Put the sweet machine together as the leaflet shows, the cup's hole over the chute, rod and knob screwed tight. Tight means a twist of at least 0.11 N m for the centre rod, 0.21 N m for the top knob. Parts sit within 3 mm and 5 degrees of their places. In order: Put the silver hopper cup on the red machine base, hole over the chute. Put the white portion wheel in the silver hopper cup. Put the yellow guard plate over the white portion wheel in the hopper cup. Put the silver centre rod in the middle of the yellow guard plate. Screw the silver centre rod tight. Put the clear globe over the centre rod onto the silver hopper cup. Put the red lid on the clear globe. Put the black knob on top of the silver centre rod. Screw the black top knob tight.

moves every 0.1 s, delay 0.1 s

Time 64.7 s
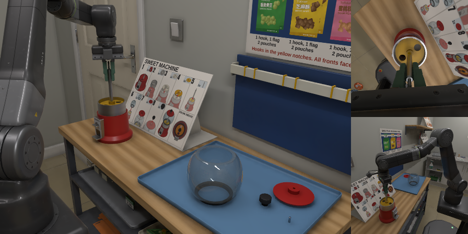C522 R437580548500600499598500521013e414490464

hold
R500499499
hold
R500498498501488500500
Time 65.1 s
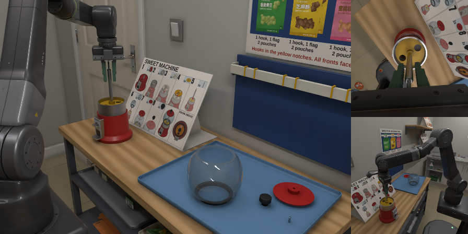C522 R437581548499600499598501521022e414490464

R500498499501468500500
R500498499501454500500
R500499499501450500500
R500499498500450500500
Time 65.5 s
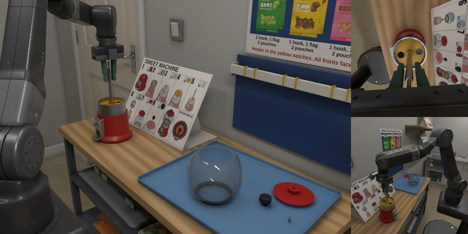C522 R437580548499600500574501567022e414490464

R500499498500450499500
R499499499501449500500
R499499499501449500500
R500499498501450500500
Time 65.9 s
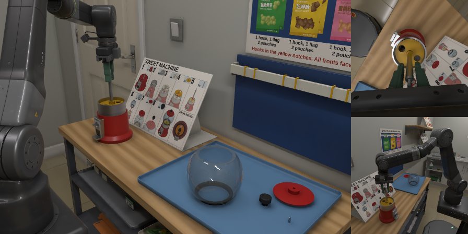C522 R436580548499600500506500600022e414490464

R500499498500450500500
R500499498500450500500
R500499499500450500500
R500499499501449500500
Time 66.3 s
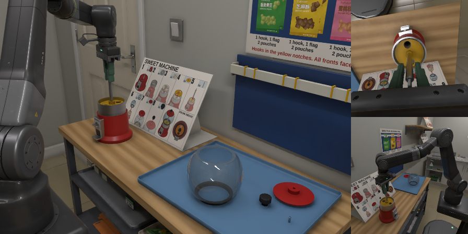C522 R436580548499600499435500576022e414490464

R500499499501449500500
R500499498501450500500
R500499498501450500500
R500499499500450499500
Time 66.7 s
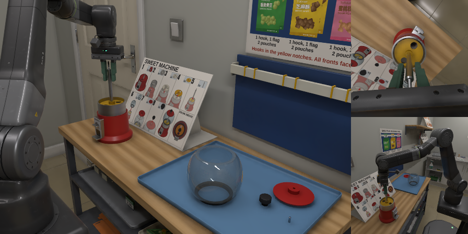C522 R436580548499600500400499508022e414490464

R500499499500450499500
R500499499501450500500
R500499498501450500500
R500499498500449500500
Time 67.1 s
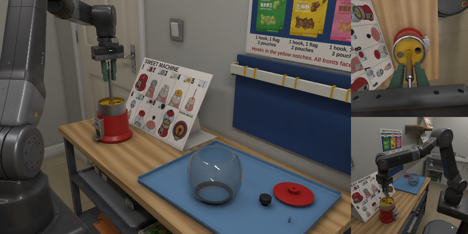C522 R436580548499600500423500436022e414490464

R500499499500449500500
R500499499501450500500
R500498498501450500500
R500498498501450500500
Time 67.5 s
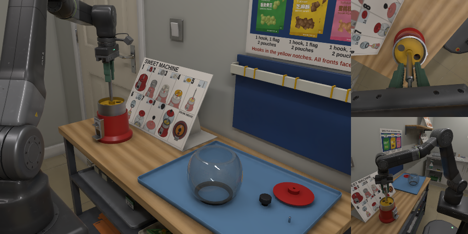C522 R436580548499600500490499401022e414490464

R500499499501450500500
R500499499501461500500
R500499499500482500500
R500499498500496500500
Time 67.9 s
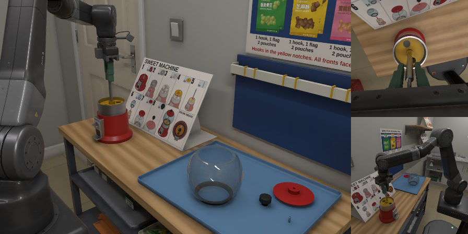C522 R436580548499600499552500414022e414490464

hold
hold
R500499499500500500478
hold
hold
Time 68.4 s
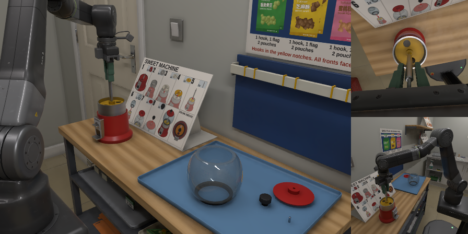C522 R436580548499600499552500415022e414490464

hold
hold
hold
R500499498500512500500
R500499498500532500500
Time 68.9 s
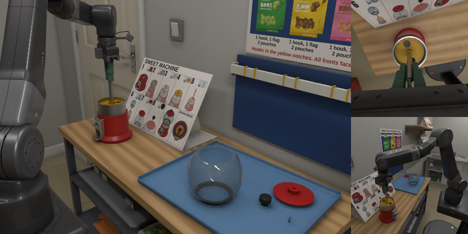C522 R436580548499600499552500415013e414490464

R500499498500546500500
R500499498500550500500
R500499498500550500500
R500499498499550500500
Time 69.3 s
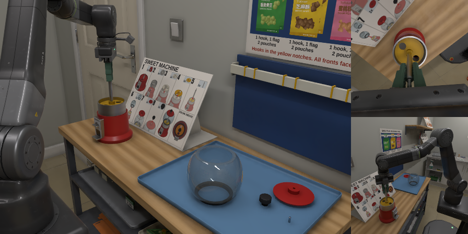C522 R436580548499600500493500400013e414490464

R500499498499550500500
R500499498499550500500
R500499498499551500500
R500499498499551500500
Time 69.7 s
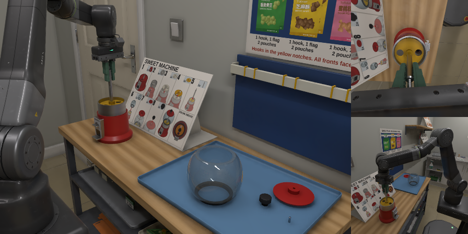C522 R436580548500600500425500433013e414490464

R500499498499550501500
R500499498499550501500
R500499498499550501500
R500499498499550501500
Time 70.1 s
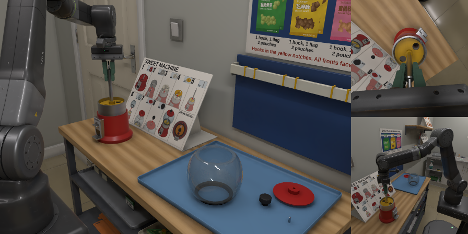C522 R436580548500600500400500505013e414490464

R500499498499551501500
R500499498499551501500
R500499498499550501500
R500500498500550501500
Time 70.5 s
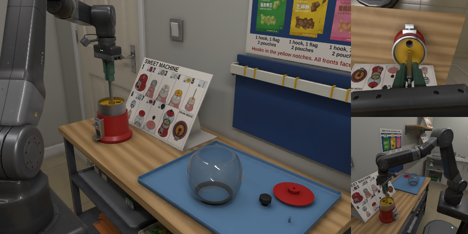C522 R436580548500600500432500574013e414490464

R500500498500550501500
R500500499500550501500
R500500498500551501500
R500500498500551501500
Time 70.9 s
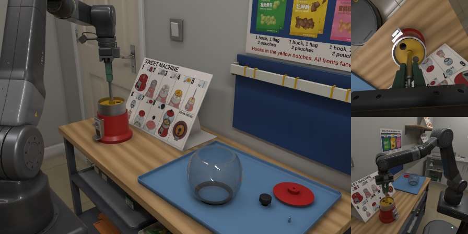C522 R436580548500600500503500600013e414490464

R500500498500550501500
R500500498500550501500
R500500498500550501500
R500500498500550501500
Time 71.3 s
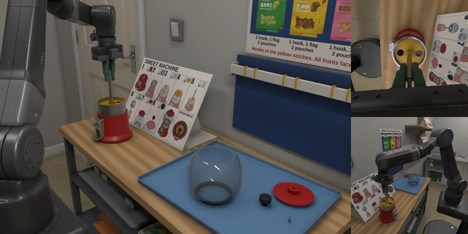C522 R436580548500600499578500562013e414490464

R500500498500539501500
R500500498500519501500
hold
hold
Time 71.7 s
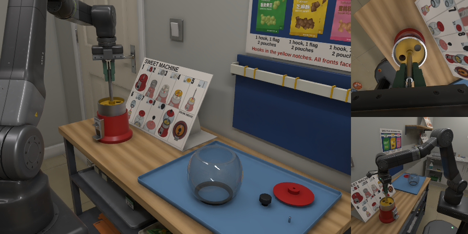C522 R436580548500600499598500521013e414490464

R500500498500499501514
R500500498500499501509
hold
hold
R500499499501496500500
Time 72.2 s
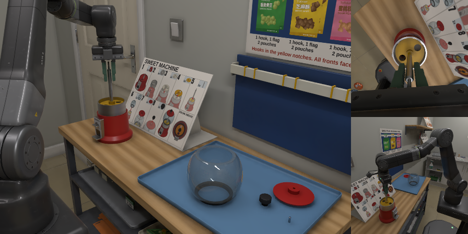C522 R437581548500600499598500521028e414490464

R500498499501478500500
R499498499500459500500
R500499499500451500500
R500500499501450500500
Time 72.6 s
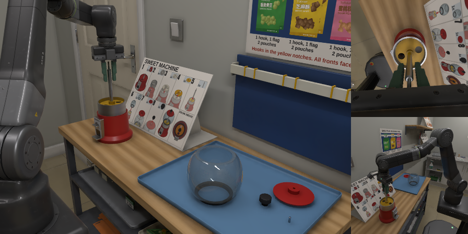C522 R436580548500600499580501560022e414490464

R500499498501450500500
R500498498500450500500
R500499499500450500500
R500500499501449500500
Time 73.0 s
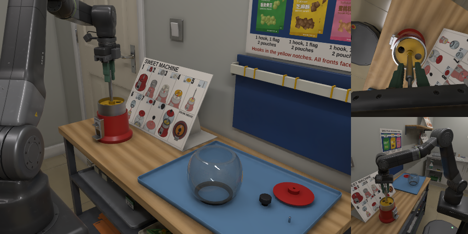C522 R436580548500600500525500597022e414490464

R500499498501449500500
R500498498500450500500
R500499499500450500500
R500500499501450500500
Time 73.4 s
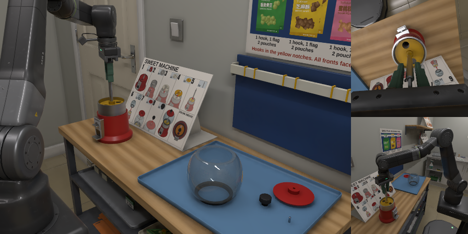C522 R436580548499600499442500581022e414490464

R500499498501450500500
R500498498500450500500
R500499499500449499500
R500500499501449500500
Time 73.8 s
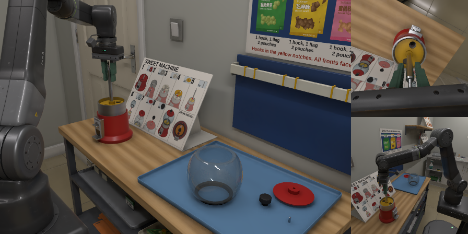C522 R436580548499600499404499527022e414490464

R499499498501450500500
R500499498501450500500
R500499499500450500500
R500499499500450500500
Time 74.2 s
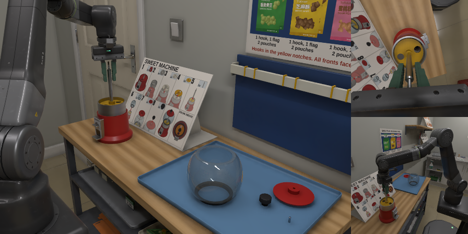C522 R436581548499600500412499452022e414490464

R500499499501449500500
R500499498501449500500
R500499498501450499500
R500499499501450500500
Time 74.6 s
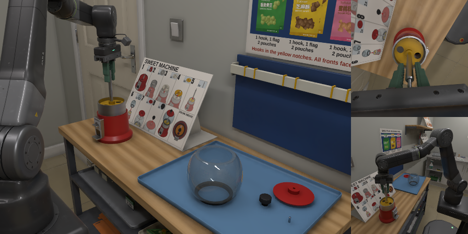C522 R436581548499600499481499402022e414490464

R500499499501450500500
R500499499501453500500
R500498498500471500500
R500499498
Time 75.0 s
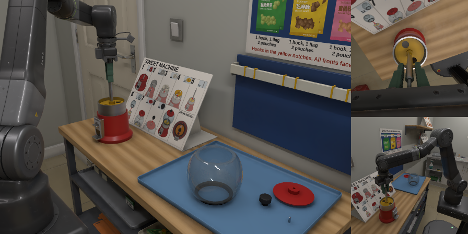C522 R436581548499600500545500411022e414490464

R500500499500499500500
R500499499
R500499498501500500478
R500499498
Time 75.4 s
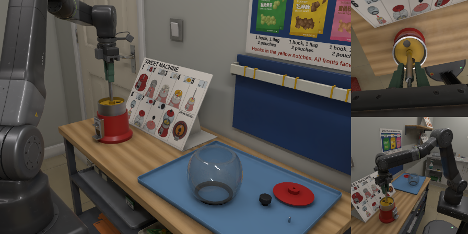C522 R436581548499600499552500415022e414490464

hold
R500499499
hold
hold
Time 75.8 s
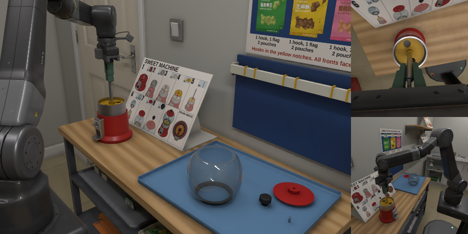C522 R436581548499600500552500415014e414490464

R500499498500504500500
R500499498500522500500
R500499498500540500500
R500499499500548500500
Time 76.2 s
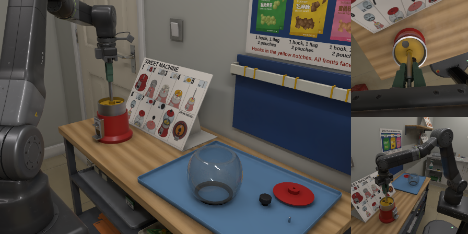C522 R436581548500600500531500405013e414490464

R500499498500550500500
R500499498500551500500
R500499498499551500500
R500499498499550501500
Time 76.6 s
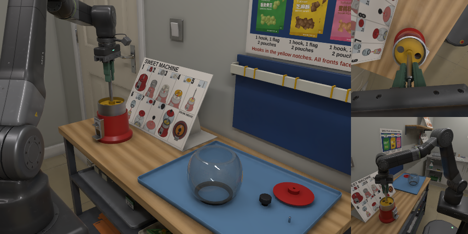C522 R436581548500600500456500410013e414490464

R500499498500550501500
R500499498499550500500
R500499498499550501500
R500499498499551501500
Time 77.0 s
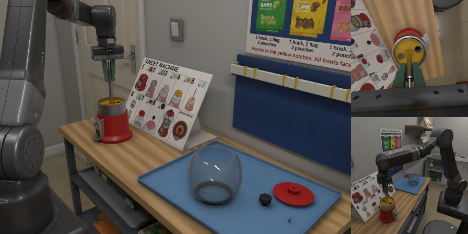C522 R436581548500600500406500466013e414490464

R500499498499551501500
R500499498499550501500
R500499498499550501500
R500499498499550501500
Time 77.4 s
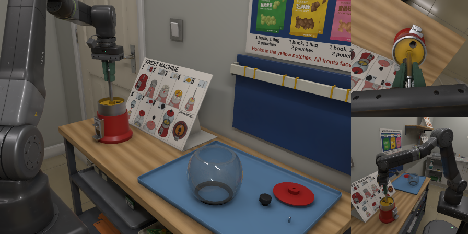C522 R436581548500600500409500542013e414490464

R500499498500550501500
R500499498500551501500
R500499498500551501500
R500499498500550501500
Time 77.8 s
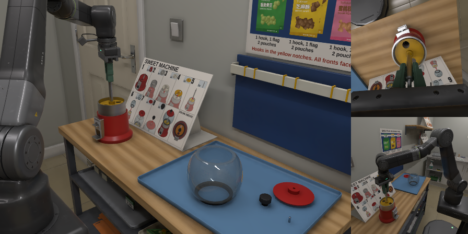C522 R437581548500600500465500594013e414490464

R500499498500550501500
R500499498500550501500
R500499498500550501500
R500499498500551501500
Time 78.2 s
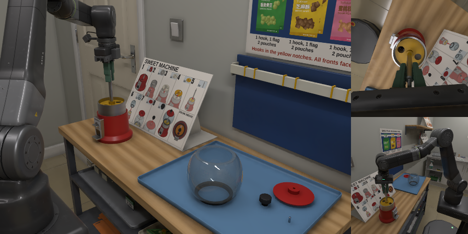C522 R437581548500600500549500587013e414490464

R500499498500551501500
R500499498500550501500
R500499498500546501500
R500499498500529501500
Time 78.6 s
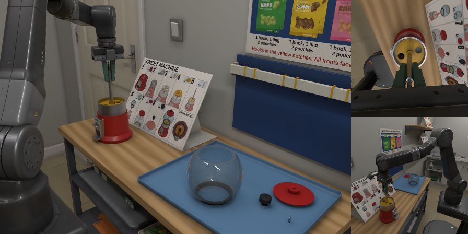C522 R436581548500600500592500538013e414490464

hold
hold
hold
R500499498500500501514
R500499498500500501509
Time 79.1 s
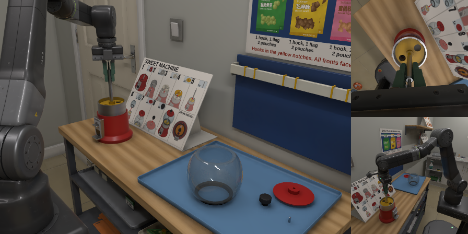C522 R436581548500600500598500522013e414490464

hold
R500499499
R499499499500488500500
R499499499501468500500
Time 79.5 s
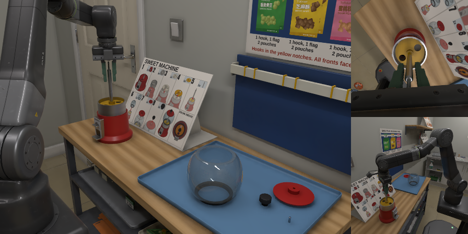C522 R437581548499600499597501524022e414490464

R500499499501454500500
R501499498500450500500
R500499499500450500500
R500499499501450500500
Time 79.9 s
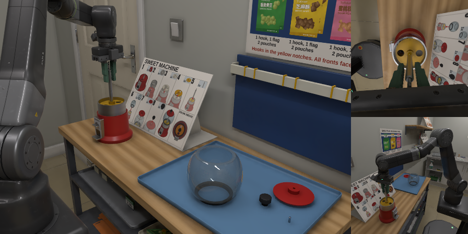C522 R437581548500600499560501580022e414490464

R500499498501449500500
R500499498501449500500
R500499499500450500500
R500499499500450500500
